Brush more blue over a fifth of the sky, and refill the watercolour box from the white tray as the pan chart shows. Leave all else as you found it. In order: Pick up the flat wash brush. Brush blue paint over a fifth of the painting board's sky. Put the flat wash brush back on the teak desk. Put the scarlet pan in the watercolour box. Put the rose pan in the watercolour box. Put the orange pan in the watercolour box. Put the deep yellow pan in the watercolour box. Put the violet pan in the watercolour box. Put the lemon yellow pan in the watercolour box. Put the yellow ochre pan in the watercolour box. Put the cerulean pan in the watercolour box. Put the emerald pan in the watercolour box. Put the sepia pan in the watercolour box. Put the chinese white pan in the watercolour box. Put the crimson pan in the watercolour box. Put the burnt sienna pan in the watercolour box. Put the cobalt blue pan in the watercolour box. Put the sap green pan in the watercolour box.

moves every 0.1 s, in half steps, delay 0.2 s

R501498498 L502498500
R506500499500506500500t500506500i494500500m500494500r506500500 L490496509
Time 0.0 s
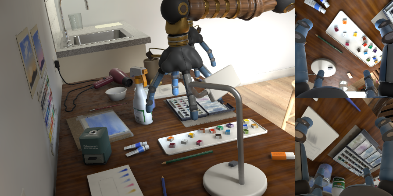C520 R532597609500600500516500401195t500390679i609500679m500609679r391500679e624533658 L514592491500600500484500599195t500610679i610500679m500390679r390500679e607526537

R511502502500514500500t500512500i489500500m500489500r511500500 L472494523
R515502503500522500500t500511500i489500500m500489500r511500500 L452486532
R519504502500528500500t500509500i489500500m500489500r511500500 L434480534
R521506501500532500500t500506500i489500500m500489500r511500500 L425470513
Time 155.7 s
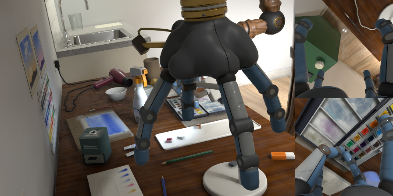C520 R525622585500600500402500480000t500491677i616500677m500508676r384500677e625559614 L514558363500600500478500598195t500610679i610500679m500390679r390500679e542497463

Rt500489502i521500486m500513503r479500486
Rt500490503i516500489m500513504r484500489
Ri511500491m500507502r491500493
Rr494500495
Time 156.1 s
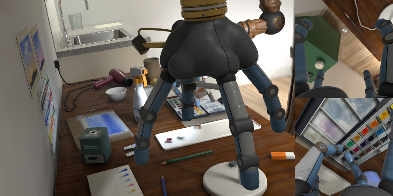C520 R525622585500600500402500480015t500482678i637500664m500517678r362500664e625559614 L514558363500600500478500598195t500610679i610500679m500390679r390500679e542497463

Rt500497501
R502490498r495500496
R501472492500498500500t500497501
R499466470500494500500t500499500r496500496
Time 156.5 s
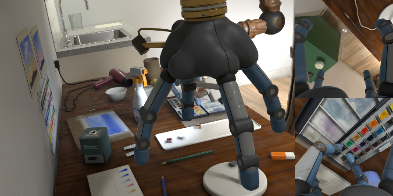C520 R525622585500600500402500480021t500480678i645500658m500521679r358500661e625559614 L514558363500600500478500598195t500610679i610500679m500390679r390500679e542497463

R496474440500488500500t500501500r499500499
R495488418500482500500
R493498406500478500500
R494502400500478500500
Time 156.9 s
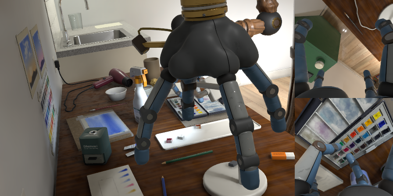C520 R524616575500600500404500474023t500479679i646500657m500521679r354500657e622560614 L514558363500600500478500598195t500610679i610500679m500390679r390500679e542497463

R498504399498476500500
R500504399498476500500
R502502398498476500500
R505500398498474498500
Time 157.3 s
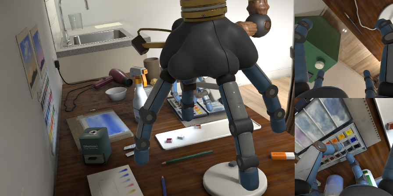C520 R523617552500600501410500457022t500479679i646500657m500521679r354500657e610560612 L514558363500600500478500598195t500610679i610500679m500390679r390500679e542497463

R508500399498472498500
R508500399496472501500
R503498398496472501500
R490496402496470501500
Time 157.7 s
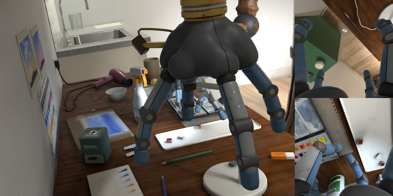C520 R524617529500600502421501439022t500479679i646500657m500521679r354500657e595559607 L514558363500600500478500598195t500610679i610500679m500390679r390500679e542497463

R471494410496468499500
R451496427498468498500
R434496454498474500500
R440502478496482501500
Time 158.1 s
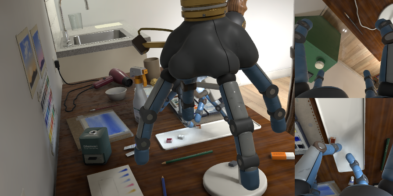C520 R521617508500600501437501422022t500479679i646500657m500521679r354500657e579554597 L514558363500600500478500598195t500610679i610500679m500390679r390500679e542497463

R460514492496490499500
R480516499496496501500
R494508501
hold
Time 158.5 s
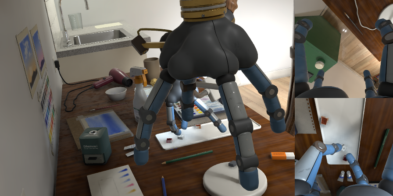C520 R510619502500600501447501415022t500479679i646500657m500521679r354500657e566548590 L514558363500600500478500598195t500610679i610500679m500390679r390500679e542497464

hold
hold
R501504504
R501510504
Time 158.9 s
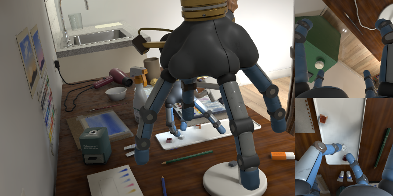C520 R509620502500600500447500415022t500479679i646500657m500521679r354500657e566548590 L514558363500600500478500598195t500610679i610500679m500390679r390500679e542497463

R503512504
R502510502
R502506502
R500502502
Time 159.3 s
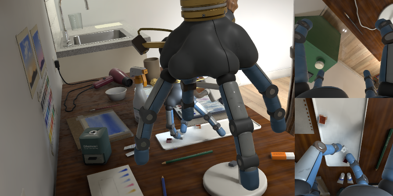C520 R509623502500600500447500415022t500479679i646500657m500521679r354500657e567548590 L514558363500600500478500598195t500610679i610500679m500390679r390500679e542497463

hold
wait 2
Rt500505500m500495500
hold
Rt500505500m500495500
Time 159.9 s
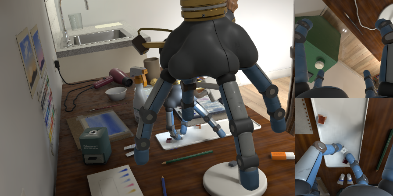C520 R509623502500600500447500415022t500479679i646500657m500521679r354500657e567548590 L514558363500600500478500598195t500610679i610500679m500390679r390500679e542497463

Rt500505500m500494500
Rt500505500m500495500
Rt500506500m500494500
Rt500503498i499500501m500495497r501500501
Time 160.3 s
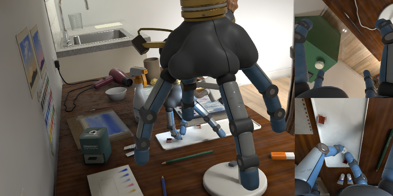C520 R509623502500600500447500415011t500485679i646500657m500516679r354500657e567548590 L514558363500600500478500598195t500610679i610500679m500390679r390500679e542497463

Rt500505496i497500503m500492494r504500504
Rt500507496i495500504m500489494r506500505
Rt500507497i494500505
Rt500505498i493500506m500492497r504500503
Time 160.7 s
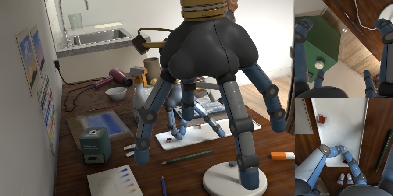C520 R509623502500600500447500415004t500488679i645500658m500512678r355500658e567548590 L514558363500600500478500598195t500610679i610500679m500390679r390500679e542497463

Rt500505498i494500505m500491496r501500500
Rt500506497i492500505m500490495r499500499
R502492502t500507496i492500505m500489494r499500499
R505476503t500508496i492500505m500488493r498500499e488494502
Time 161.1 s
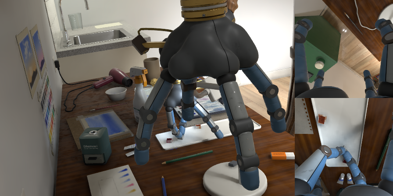C520 R509623502500600500447500415000t500492678i638500664m500509678r365500667e567548590 L514558363500600500478500598195t500610679i610500679m500390679r390500679e542497463

R515462508500506500500t500509495i494500504m500487492r499500499
R539458514500512500500i494500504m500486491r499500499
R559472529500520500500t500510493i493500504m500485490r501500501
R569492551500530500500t500511493i493500504m500484489r505500503
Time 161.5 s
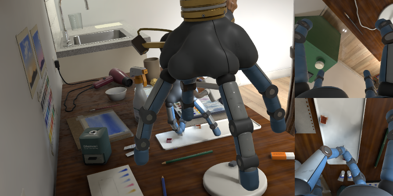C520 R510618503500600500445500416000t500492678i628500670m500508678r367500668e567548592 L514558363500600500478500598195t500610679i610500679m500390679r390500679e542497463

R559504575500534498500t500512493i493500503m500483489r506500504
R538504593502532498500
R515500605502530500500i496500502r505500503
R504498609502530500500
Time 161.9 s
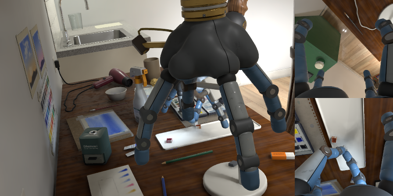C520 R523615513500600499429499429000t500492678i621500675m500508678r371500671e582555600 L514558363500600500478500598195t500610679i610500679m500390679r390500679e542497463

R500496609502528500500
R497494608502526500500i498500501r503500501
R500494609502524500500
R500496609504522499500r503500501
